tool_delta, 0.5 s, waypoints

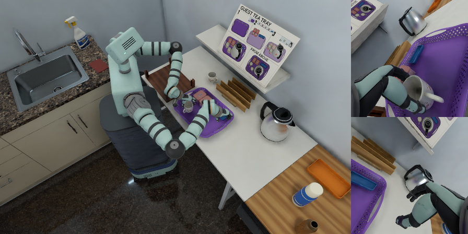R 192 1111 724, 0 100 0, 96 0 27, 47, tips 12 9 104, 18 69 105, 4 69 105. L -3 1237 933, 5 100 2, -97 5 -22, 61, tips 12 0 105, 18 -73 105, 3 -74 105. Base. Camera 1318, -6 83 56, 100 8 0

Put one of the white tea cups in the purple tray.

R500500500499500499500t500500500m500500500 L500501519500500500486t502488500i500509500m500503500 B500500500
